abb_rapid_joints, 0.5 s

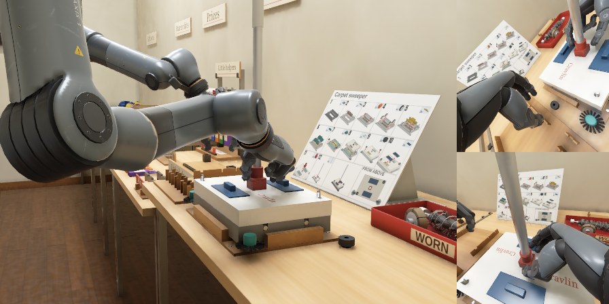R joints -1 28 -43 114 14 -41 62, 470 5 933, -3 64 -77, 100 4 0, 41, tips 17 18 124, 26 76 125, 6 76 125, -13 42 58. L joints 7 76 -44 128 30 -41 43, 464 233 961, -1 0 -100, -92 40 1, 43, tips 16 -17 124, 26 -76 124, 6 -76 124, -13 -40 66. Torso joints 797. Base. Camera 84 -846 1130, 34 92 -16, 94 -35 0
T_ROB_R: MoveAbsJ [-0.6,28.1,-43.0,113.6,14.0,-41.0,61.5], vmax, fine, tool0;
T_ROB_R: g_MoveTo 41.0;
T_ROB_R: Set_thumb [17.2,18.1,123.8];
T_ROB_R: Set_index [26.1,75.5,124.6];
T_ROB_R: Set_middle [5.6,75.7,124.7];
T_ROB_R: Set_ring [-13.4,42.0,58.3];
T_ROB_L: MoveAbsJ [7.0,76.4,-43.9,128.1,30.0,-41.2,43.2], vmax, fine, tool0;
T_ROB_L: g_MoveTo 42.6;
T_ROB_L: Set_thumb [16.3,-17.2,123.5];
T_ROB_L: Set_index [26.2,-76.3,124.2];
T_ROB_L: Set_middle [5.6,-76.3,124.2];
T_ROB_L: Set_ring [-13.1,-39.8,66.3];
Set_torso [797.0];
Set_base [0.0,0.0,0.0];

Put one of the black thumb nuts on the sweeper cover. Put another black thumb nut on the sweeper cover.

T_ROB_R: MoveAbsJ [6.9,41.1,-39.4,119.4,25.7,-49.2,55.2], vmax, fine, tool0;
T_ROB_R: g_MoveTo 42.3;
T_ROB_R: Set_thumb [17.2,17.1,123.8];
T_ROB_R: Set_index [26.1,76.5,124.6];
T_ROB_R: Set_middle [5.6,76.7,124.7];
T_ROB_R: Set_ring [-13.3,40.5,66.6];
T_ROB_L: MoveAbsJ [5.6,63.2,-43.8,125.9,14.5,-57.4,59.9], vmax, fine, tool0;
T_ROB_L: Set_thumb [16.4,-17.1,123.6];
T_ROB_L: Set_index [26.0,-76.4,124.2];
T_ROB_L: Set_middle [5.6,-76.4,124.2];
T_ROB_L: Set_ring [-13.2,-40.2,66.0];
